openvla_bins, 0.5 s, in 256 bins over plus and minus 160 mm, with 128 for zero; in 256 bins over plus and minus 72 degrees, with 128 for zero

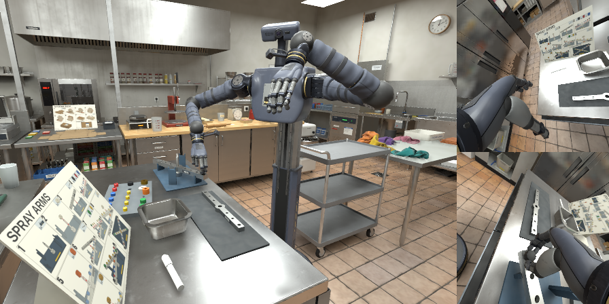R -126 91 1228, 0 96 27, 21 26 -94, 20, tips 15 29 124, 24 64 125, 6 64 124, -10 42 56, -22 42 51. L 158 -136 764, 0 97 26, 59 -21 78, 96, tips 15 12 123, 21 -106 124, 4 -106 125, -13 -107 122, -28 -104 102. Base. Camera 1392, 1 -97 -26

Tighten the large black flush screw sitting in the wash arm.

128 128 128 127 209 151 15 128 124 129 128 129 128 128 129 129 128 129 128 128 128 128 128 128 128 128 128 128 255 128 128 128 128 128 128 128 128 128 128 128 128 128 128 128 128 128 128
